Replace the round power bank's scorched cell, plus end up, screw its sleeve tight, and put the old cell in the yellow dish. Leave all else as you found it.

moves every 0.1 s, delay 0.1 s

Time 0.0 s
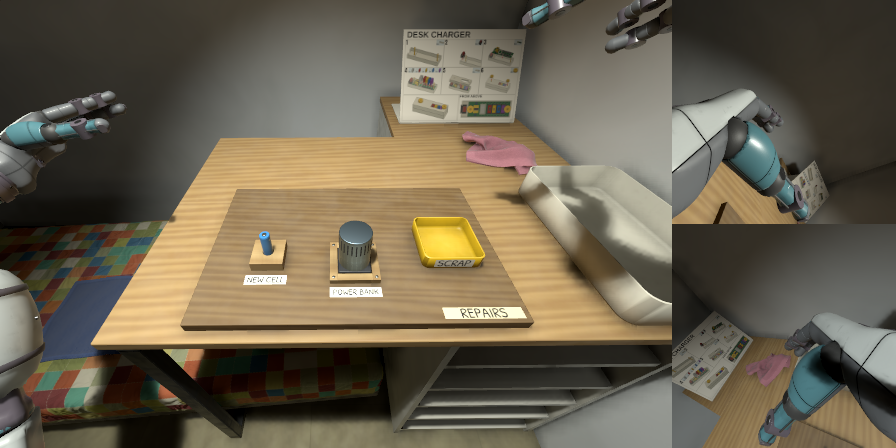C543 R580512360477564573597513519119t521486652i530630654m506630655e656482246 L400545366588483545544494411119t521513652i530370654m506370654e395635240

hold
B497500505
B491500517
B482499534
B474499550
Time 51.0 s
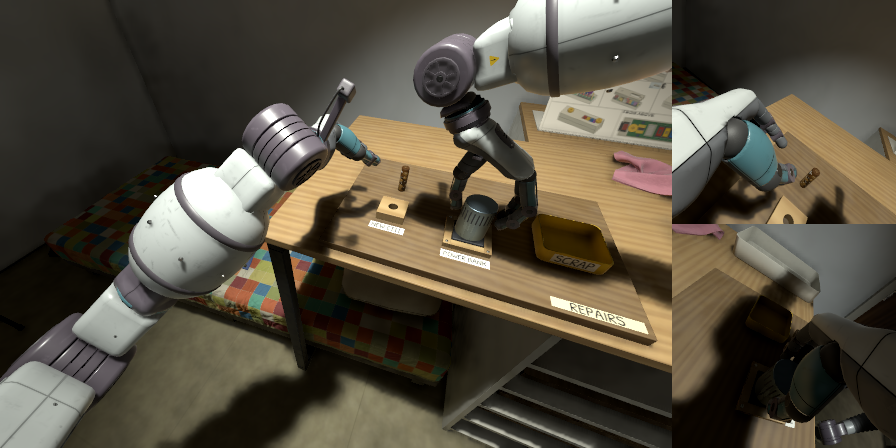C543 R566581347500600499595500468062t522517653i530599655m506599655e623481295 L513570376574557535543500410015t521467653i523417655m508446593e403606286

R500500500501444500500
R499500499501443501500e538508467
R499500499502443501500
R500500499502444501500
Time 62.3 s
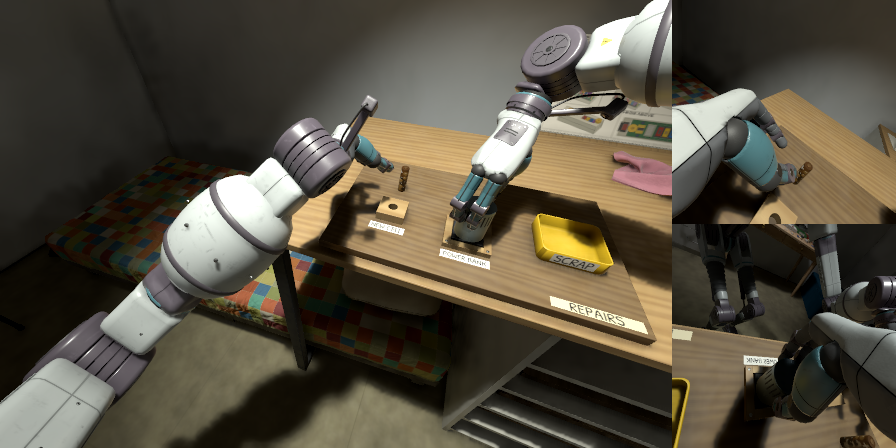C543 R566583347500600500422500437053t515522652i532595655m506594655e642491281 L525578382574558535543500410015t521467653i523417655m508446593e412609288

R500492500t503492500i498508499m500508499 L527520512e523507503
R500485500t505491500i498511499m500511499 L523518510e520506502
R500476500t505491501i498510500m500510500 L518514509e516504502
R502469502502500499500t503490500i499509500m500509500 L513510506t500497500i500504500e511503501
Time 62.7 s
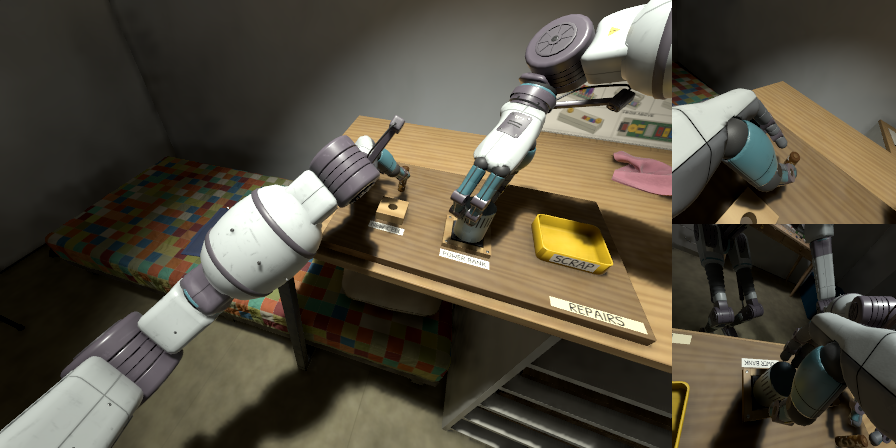C543 R566577347499600500422499438073t519512653i530606654m506605654e642490279 L535586386574558535543500410015t521467653i523417655m508446593e420611289

R506467507504500499500t502491500i500508500m500508500 L508506503t500495500i501506500e507502501
R511465515507500498500t501494500i500504500 L504502501i501506500
R518466525512500497500i500502500 Lt500496500i501506500
R523466532515500496500 Lt500496500i501506500
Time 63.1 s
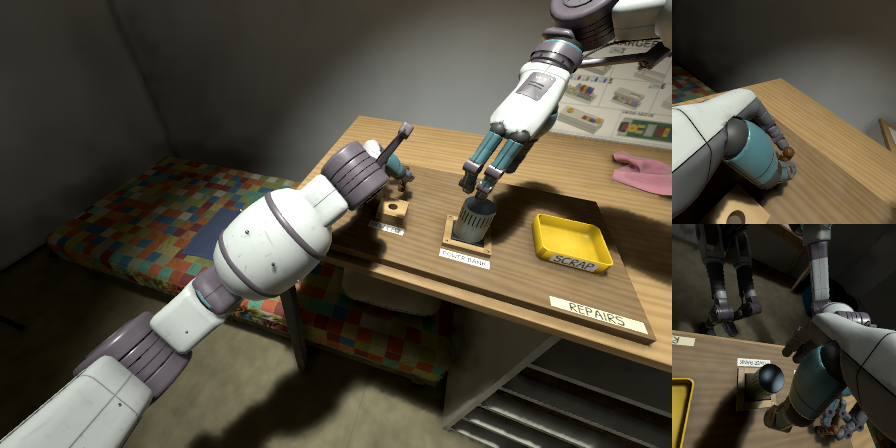C543 R571562354502599511422508438090t521503653i530613654m506613654e643485275 L537588387574558535543500410007t522462653i524423655m508446593e422611289

R526467534517500496500e504493488 Lt500496500i501506500
R526467535518500496500e504494489 Lt500498499i500504499
R527467536518500496500e503494490 Lt501489497i501512496m500500497
R526468536518500495500e502493491 Lt502480493i503519492m501501496
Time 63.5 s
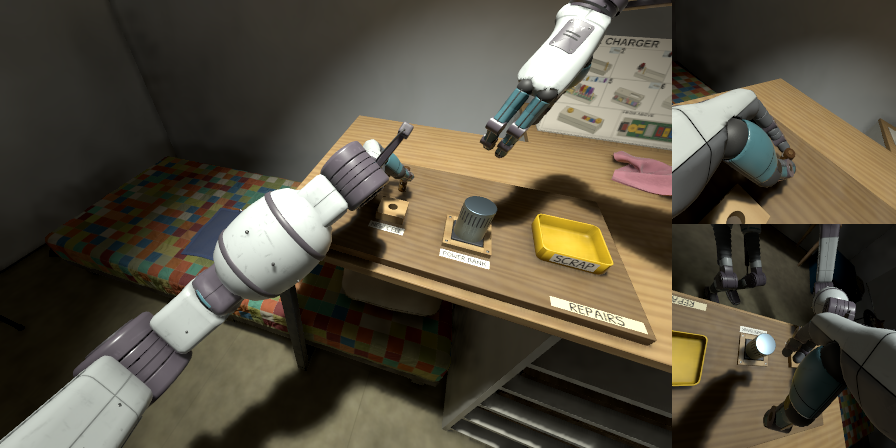C543 R582548369507594534423527442090t521503653i530613654m506613654e644482271 L537588387574558535543500410004t521461653i524427655m508446593e422611289

R525470534518501495500 Lt503477492i504522491m501501496
R521474529515501496500 Lt503476492m500500496
R515481521511500497500 Lm500500496
R509488514507500498500 Lm500500496
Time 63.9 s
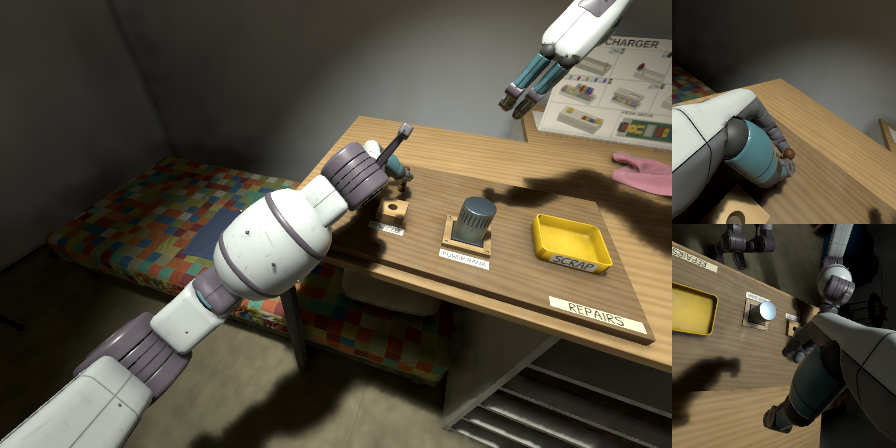C543 R591537382512584552424542450090t521503653i530613654m506613654e645480268 L537588387574558535543500410002t521460653i524428655m509446587e422611289

Lm500500496
R501499502
Lm500500496
hold
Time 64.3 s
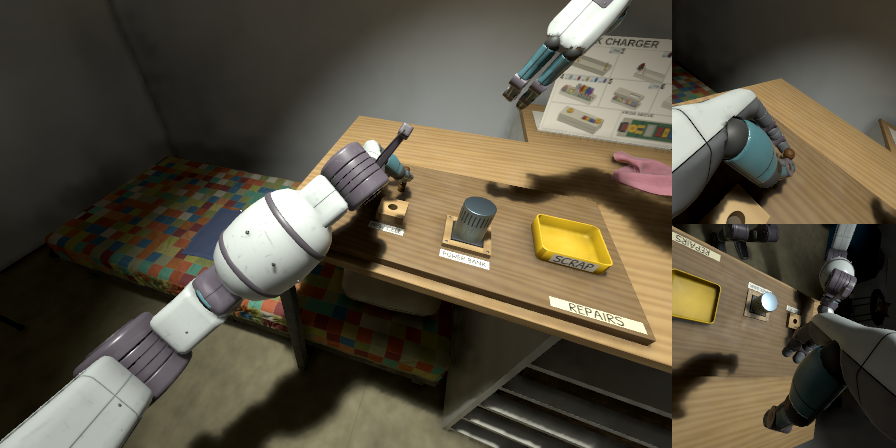C543 R592536384513583555425544451090t521503653i530613654m506613654e645480268 L537588387574558535543500410002t521460653i524428655m509446582e422611289

L500499500
L501496500m500499498
L503490498
L508483494
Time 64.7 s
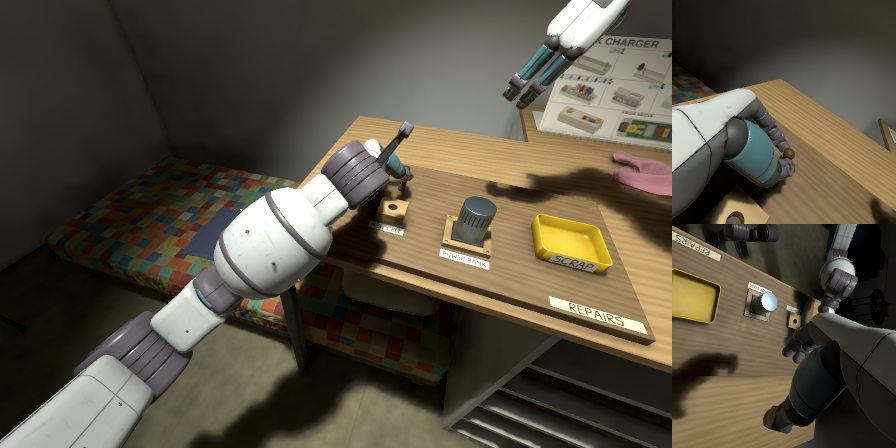C543 R592536384513583555425544451090t521503653i530613654m506613654e645480268 L537586387574558535543500410003t521460653i524428655m509445579e423611290

L515477489m500499499
L524472483e520489514
L532473477499500502500e526487517
L539480473498500504500e534487516
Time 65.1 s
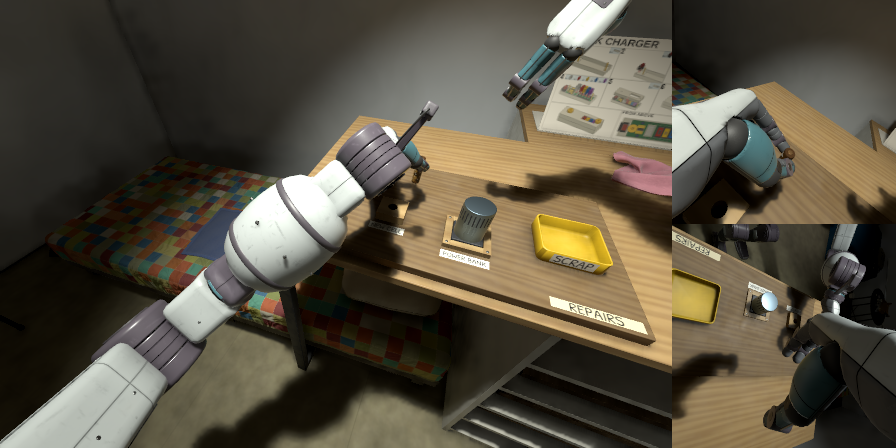C543 R592535384513583555425544451090t521503653i530613654m506613654e645480268 L546576380573558535543500410003t521460653i524428655m509444579e430607295

L545487469497500506500e541487515
L550493466497500507500e545485515
L553497463496500508500e536468523
L554498463496500509500e527445533
